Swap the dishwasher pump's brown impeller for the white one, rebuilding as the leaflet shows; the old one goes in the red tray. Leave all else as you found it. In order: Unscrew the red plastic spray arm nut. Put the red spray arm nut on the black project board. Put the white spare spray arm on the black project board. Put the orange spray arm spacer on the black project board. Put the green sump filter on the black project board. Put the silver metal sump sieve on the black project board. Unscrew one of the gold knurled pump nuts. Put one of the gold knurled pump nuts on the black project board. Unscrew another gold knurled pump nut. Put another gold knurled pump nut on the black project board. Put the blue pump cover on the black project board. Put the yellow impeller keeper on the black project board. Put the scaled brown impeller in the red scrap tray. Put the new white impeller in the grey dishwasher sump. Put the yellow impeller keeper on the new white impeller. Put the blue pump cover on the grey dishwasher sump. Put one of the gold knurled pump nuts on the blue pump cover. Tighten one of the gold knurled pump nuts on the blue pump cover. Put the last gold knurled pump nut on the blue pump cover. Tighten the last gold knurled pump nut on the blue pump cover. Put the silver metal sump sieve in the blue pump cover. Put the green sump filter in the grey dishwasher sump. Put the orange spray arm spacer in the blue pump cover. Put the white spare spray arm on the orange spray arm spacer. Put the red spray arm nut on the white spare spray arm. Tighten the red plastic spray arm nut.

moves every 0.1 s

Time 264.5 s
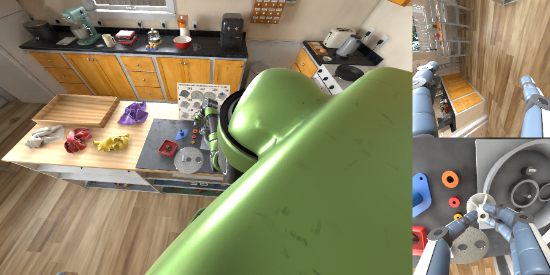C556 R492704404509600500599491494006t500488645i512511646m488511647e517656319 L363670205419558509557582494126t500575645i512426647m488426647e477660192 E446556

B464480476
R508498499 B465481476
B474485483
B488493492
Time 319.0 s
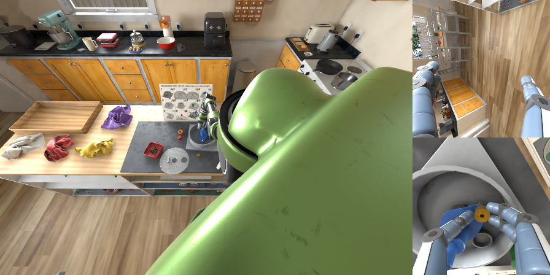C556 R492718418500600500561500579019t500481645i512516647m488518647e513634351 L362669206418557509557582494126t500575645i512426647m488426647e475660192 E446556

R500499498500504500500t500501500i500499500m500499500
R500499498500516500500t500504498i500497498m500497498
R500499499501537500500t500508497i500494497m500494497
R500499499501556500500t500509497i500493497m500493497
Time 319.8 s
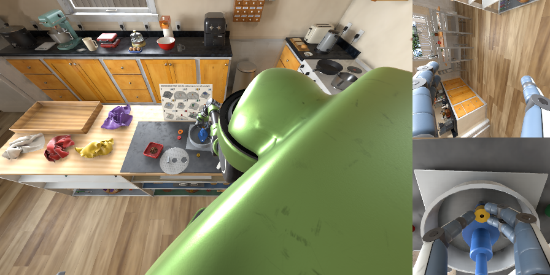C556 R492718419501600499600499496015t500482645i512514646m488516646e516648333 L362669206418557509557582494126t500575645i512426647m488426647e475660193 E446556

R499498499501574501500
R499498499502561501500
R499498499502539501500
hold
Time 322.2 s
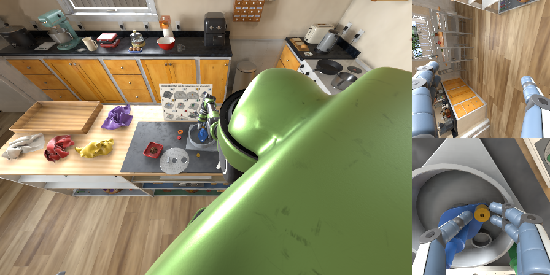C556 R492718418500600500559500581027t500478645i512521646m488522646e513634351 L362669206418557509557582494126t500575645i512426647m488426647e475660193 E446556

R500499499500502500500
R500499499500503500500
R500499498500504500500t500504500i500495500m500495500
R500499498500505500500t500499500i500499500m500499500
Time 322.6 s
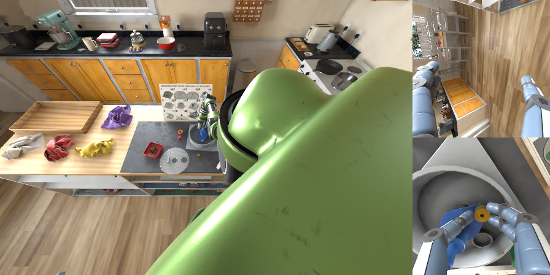C556 R492718418500600500562500579018t500481645i512516647m488517647e513634351 L362669206418557509557582494126t500575645i512426647m488426647e475660192 E446556

R500499498501505500500t500503499i500498499m500497499
R500499499501516500500t500506498i500495498m500494498
R500499499501536500500t500509497i500494498m500493497
R500499499500556500500
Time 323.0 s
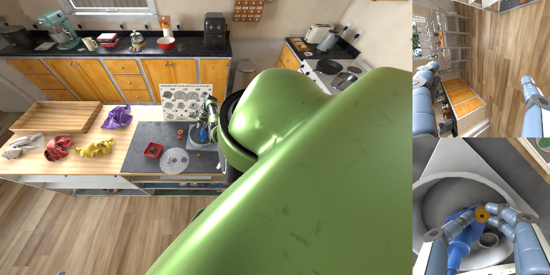C556 R492718418500600500579500562015t500483645i512515646m488516646e514637347 L362669206418557509557582494126t500575645i512426647m488426647e475660192 E446556

R500498499500568500500t500508497i500494498m500493498
R500498499500573500500
R499498499500574501500
R499498499501574501500
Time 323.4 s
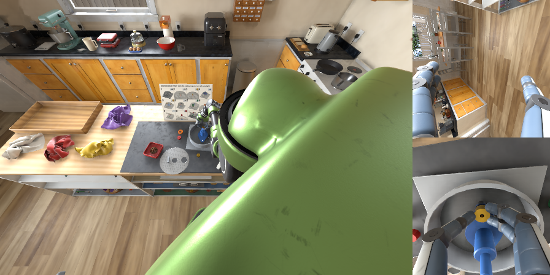C556 R492718418501600499599499485015t500483644i512515646m488516646e517649333 L362669206418557509557582494126t500575645i512426647m488426647e475660193 E446556

R500498499501574501500
R499498500502561501500
R499498500502539501500
hold
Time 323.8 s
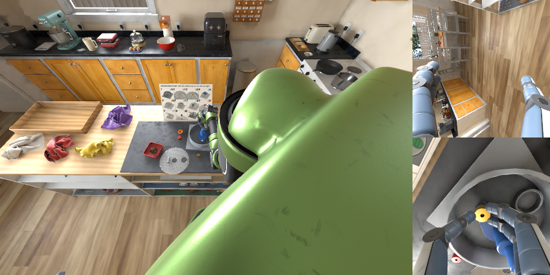C556 R492718419500600499573500431015t500483644i512515646m488516646e516654321 L362669206418557509557582494126t500575645i512426647m488426647e475660193 E446556

hold
hold
hold
R500498499500498499500t500505498i500495498m500495498
R500498499500492499500t500502500i500498500m500498500
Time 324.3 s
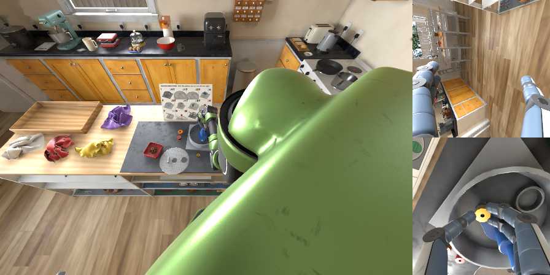C556 R492718419499600500569500428015t500483644i512515646m488516646e516655320 L362669206418557509557582494126t500575645i512426647m488426647e474660193 E446556

R500499498500472499500t500499500i500501500m500501500
R500499498500450499500t500498500i500502500m500502500
R500499498500434500500t500497500i500503500m500503500
R500499499500427501500t500497500m500503500
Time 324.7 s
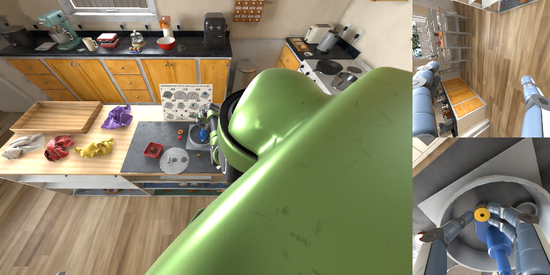C556 R492718418501600500593499464020t500480645i512518647m488518647e516652327 L362669206418557509557582494126t500575645i512426647m488426647e475660193 E446556

R501498499500425501500
R501498498499424501500t500500499i500502500m500503500
R500498498499424501500t500499500
R500497497499428501500i500502500
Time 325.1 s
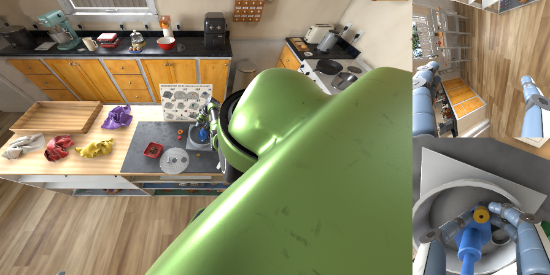C556 R492718418501600501593499536024t500479644i512520647m488521647e515642342 L362669206418557509557582494126t500575645i512426647m488426647e474660192 E446556

R500497497498448501500t500499501
hold
R500497497
hold
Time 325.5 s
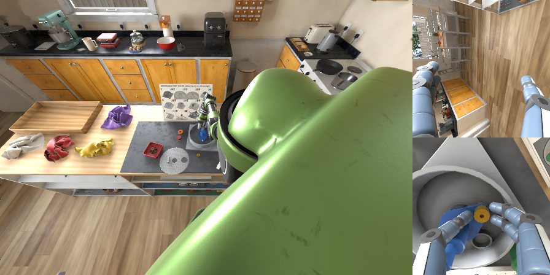C556 R492718418499600500560500580027t500478645i512522647m488522647e513634351 L362669205418557509557582494126t500575645i512426647m488426647e475660192 E446556

Rt500499500
hold
Rt500505500i500495500m500495500
R500499499501501500500t500505500
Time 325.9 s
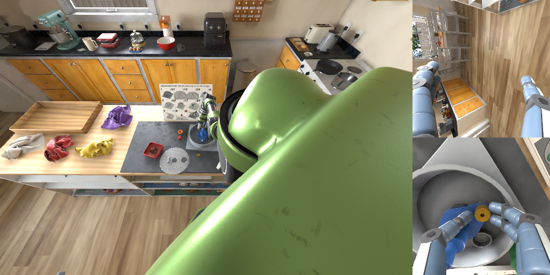C556 R492718418500600499560501580026t500478645i512521647m488521647e513633351 L362669206418557509557582494126t500575645i512426647m488426647e475660193 E446556

R500499499501503500500t500505500i500495500m500495500
R500499499500504500500t500505500i500495500m500495500
R501499498500505500500t500502499i500498499m500498499
R500499498500504500500t500505498i500497498m500495498
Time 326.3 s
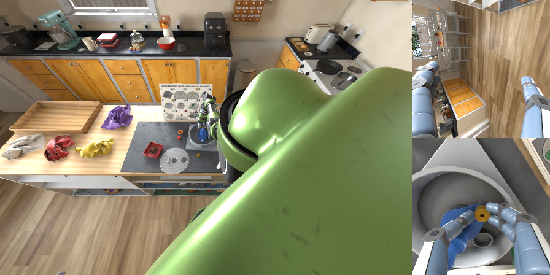C556 R492718418500600500563500578017t500482646i512516647m488517647e513634351 L362669206418557509557582494126t500575645i512426647m488426647e475660193 E446556

R500499499500516500500t500506497i500496498
R500499499500537500500i500495498m500494498
R500499499500556500500t500506498
R500499499501568500500i500496499
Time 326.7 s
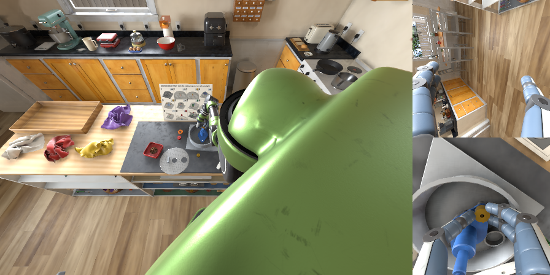C556 R492718418501600500589500546016t500483645i512515646m488516646e515640344 L362669206418557509557582494126t500575645i512426647m488426647e475660192 E446556

R500498499501572500500t500507498i500496499m500494498
R500498499501574500500t500508497i500495499
R500498499501574501500t500509497m500493498
R500499499501574501500
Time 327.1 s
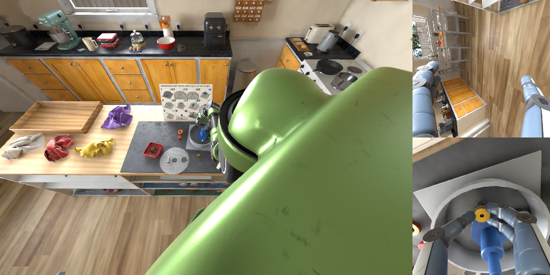C556 R492718418501600499594499465015t500483645i512515646m488516646e517651329 L362669206418557509557582494126t500575645i512426647m488426647e475660192 E446556

R499498500501561501500
R499498499502539501500
R499498499
Ri500493497
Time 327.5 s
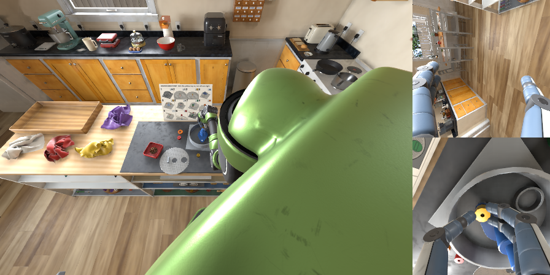C556 R492718419500600500569500428015t500483645i512515647m488516646e516655321 L362669206418557509557582494126t500575645i512426647m488426647e474660193 E446556

hold
hold
R500498499500498500500t500506498i500495498m500495498
R500499499500492500500t500502499i500498499m500498499
R500499498500473500500t500499500i500501500m500501500
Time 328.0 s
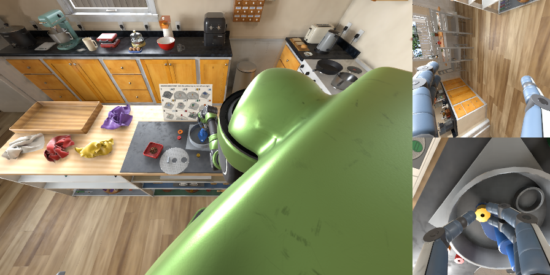C556 R492718419500600500571500429016t500483645i512516646m488516646e516655321 L362669206418557509557582494126t500575645i512426647m488426647e474660193 E446556

R500499498500451499500t500498500i500502500m500502500
R500499498500435500500t500497500i500503500m500503500
R500499498500427500500t500497500i500503500m500504500
R501498499499425501500i500502500
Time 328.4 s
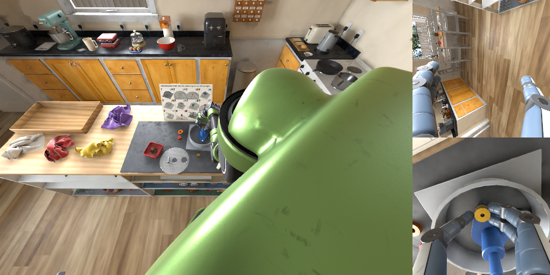C556 R492718419501600500596499473021t500480645i512519647m488519647e517650330 L362669206418557509557582494126t500575645i512426647m488426647e475660193 E446556

R501498498499424501500i500502500m500503500
R500498498499424501500t500499500i500502500
R500498497499428501500t500499500m500501500
R500497497498448501500
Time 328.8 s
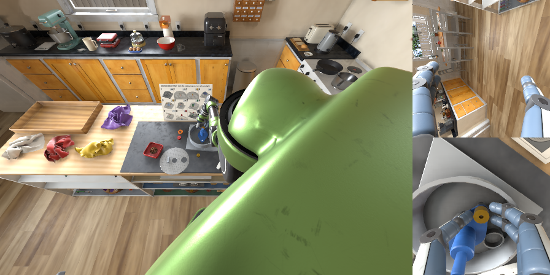C556 R492718418500600502577499563026t500478645i512521647m488522647e514639346 L362669206418557509557582494126t500575645i512426647m488426647e474660192 E446556

hold
R500497497
Rt500499500
hold
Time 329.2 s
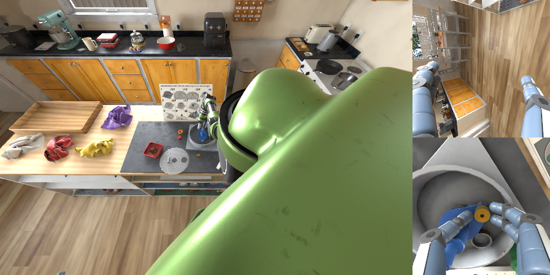C556 R492718418499600500559501580027t500478645i512522647m488522647e513634351 L362669205418557509557582494126t500575645i512426647m488426647e475660192 E446556

hold
Rt500504500i500495500m500495500
R500499499500502499500
R500499499501504500500i500495500m500495500
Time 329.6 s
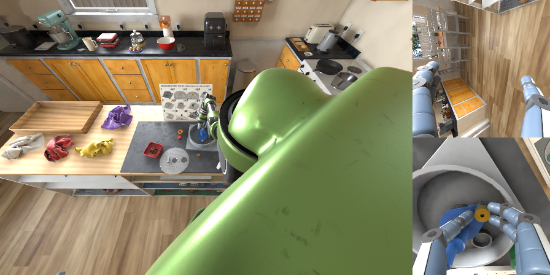C556 R492718418500600499560500580021t500480645i512518647m488518647e513633351 L362669206418557509557582494126t500575645i512426647m488426647e475660192 E446556

R500499499501505500500t500504501i500495500m500495500
R501499498500505500500m500499500
R500499498500508500500t500500499i500499500m500499500
R500499498500526500500t500503498i500497499m500496498
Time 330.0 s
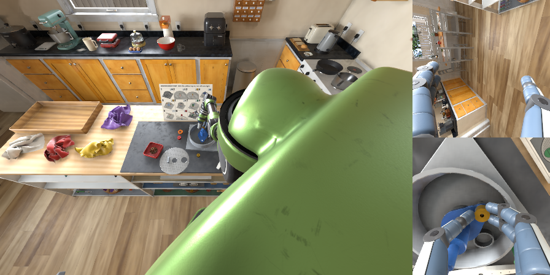C556 R492718418500600500566500575018t500481645i512516647m488518647e513635350 L362669206418557509557582494126t500575645i512426647m488426647e475660193 E446556

R500500499500547500500t500506497i500496498m500493498
R500499499500563500500i500495498
R500498499500571500500t500507498m500494498
R500498498501573501500t500508498m500494498
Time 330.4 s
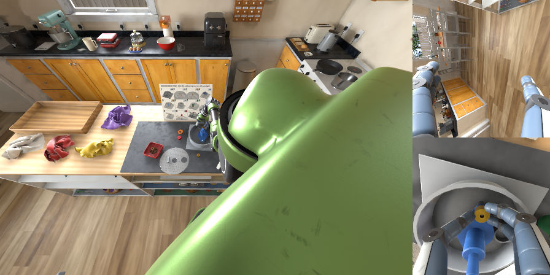C556 R492718418501600499599499516015t500482645i512514646m488516647e516644339 L362669206418557509557582494126t500575645i512426647m488426647e475660193 E446556

R500498499501574501500t500508497i500495498
R500499499501574501500t500509497m500493497
R499498499501570501500i500494498
R499498499502551501500t500508497
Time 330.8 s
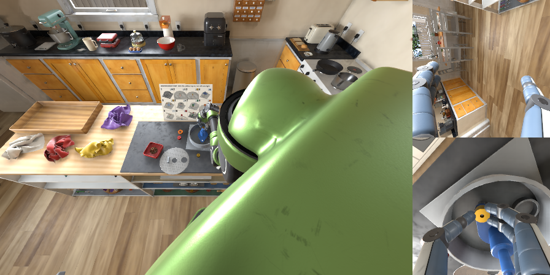C556 R492718419500600498580499440015t500483645i512514646m488516646e516653324 L362669206418557509557582494126t500575645i512426647m488426647e475660192 E446556

hold
hold
hold
hold
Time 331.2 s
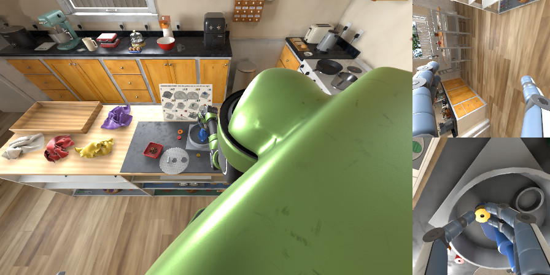C556 R492718419499600500569500428015t500483644i512514646m488516646e516655320 L362669206418557509557582494126t500575645i512426647m488426647e474660193 E446556

hold
R499498499500498499500t500504499i500497499m500496499
R499498499500493499500t500499500i500499500m500499500
R499498498500473499500t500498500i500501500m500501500
R500499498500451500500t500497500i500502500m500503500
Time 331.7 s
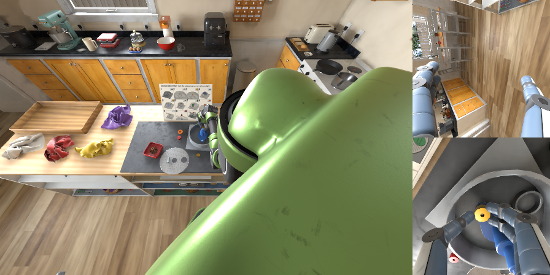C556 R492718419500600500575500434017t500482645i512516647m488517647e516654322 L362669206418557509557582494126t500575645i512426647m488426647e474660193 E446556

R500499498500434500500t500497500i500503500m500504500
R500498499500427501500
R500498499500425501500
R500498499499424501500i500501499
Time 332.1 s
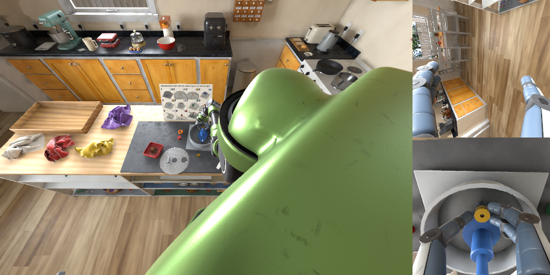C556 R492718418501600501599499515024t500479645i512519647m488520647e516648334 L362669206418557509557582494126t500575645i512426647m488426647e474660193 E446556

R500498498499424501500i500503500m500501500
R500497498499428501500t500499501
R500496497499448501500m500501500
hold
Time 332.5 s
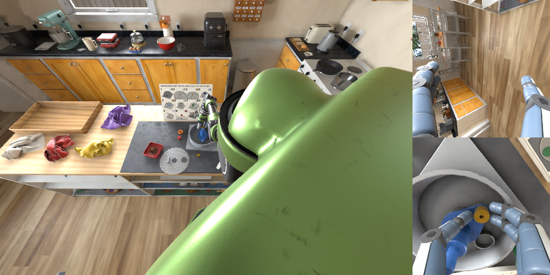C556 R492718418500600501567499575026t500478645i512521647m488521647e513636349 L362669206418557509557582494126t500575645i512426647m488426647e475660192 E446556

Rt500499500
R501498498499497499500
R501499498
hold
